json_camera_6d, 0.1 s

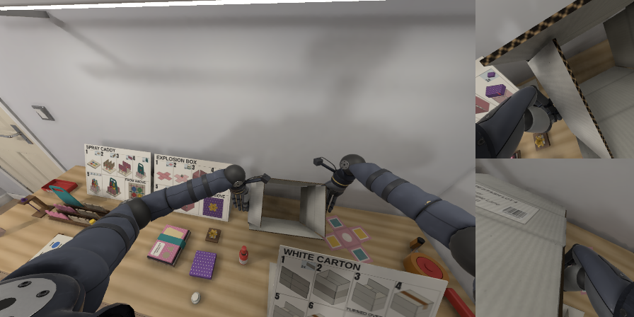R 329 206 647, -37 93 0, 21 8 97, 0, tips 13 51 121, 21 47 124, 5 51 125, -13 51 121, -28 53 110. L 35 212 667, 11 96 27, -8 28 -96, 0, tips 13 -51 121, 21 -45 123, 4 -53 126, -12 -51 122, -28 -53 109. Base. Camera 1563, 0 -78 -63
{"right": {"position": [0.329, 0.206, 0.647], "rotation": [-0.906, -0.357, 0.229, 0.214, 0.082, 0.973], "gripper": 0.000, "thumb": [0.013, 0.051, 0.121], "index": [0.021, 0.047, 0.124], "middle": [0.005, 0.051, 0.125], "ring": [-0.013, 0.051, 0.121], "little": [-0.028, 0.053, 0.110]}, "left": {"position": [0.035, 0.212, 0.667], "rotation": [0.990, -0.088, -0.109, -0.081, 0.277, -0.957], "gripper": 0.000, "thumb": [0.013, -0.051, 0.121], "index": [0.021, -0.045, 0.123], "middle": [0.004, -0.053, 0.126], "ring": [-0.012, -0.051, 0.122], "little": [-0.028, -0.053, 0.109]}, "base": [0.000, 0.000, 0.000]}

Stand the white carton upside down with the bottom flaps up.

{"right": {"position": [0.338, 0.201, 0.650], "rotation": [-0.908, -0.347, 0.235, 0.203, 0.124, 0.971], "gripper": 0.000, "thumb": [0.019, 0.076, 0.106], "index": [0.019, 0.031, 0.116], "middle": [0.005, 0.041, 0.120], "ring": [-0.013, 0.052, 0.121], "little": [-0.028, 0.053, 0.110]}, "left": {"position": [0.048, 0.201, 0.659], "rotation": [0.993, -0.085, -0.081, -0.071, 0.116, -0.991], "gripper": 0.000, "thumb": [0.019, -0.076, 0.106], "index": [0.019, -0.031, 0.116], "middle": [0.005, -0.041, 0.120], "ring": [-0.012, -0.052, 0.122], "little": [-0.027, -0.053, 0.109]}, "base": [0.000, 0.000, 0.000]}
